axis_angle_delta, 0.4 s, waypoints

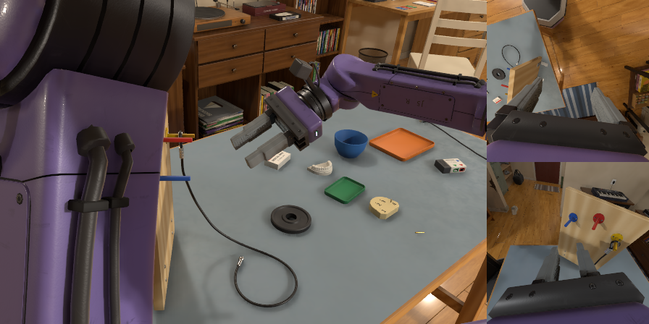R 578 9 1083, -19 87 -45, 87 36 33, 34. L 477 361 1283, 0 0 -100, 0 100 0, 94. Camera -12 167 1437, 82 -21 -53, -23 -97 4

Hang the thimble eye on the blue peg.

right position: 8.0 4.1 -4.9; rotation: 0.61 0.50 -0.62 29.0
left position: 0.0 0.0 0.0
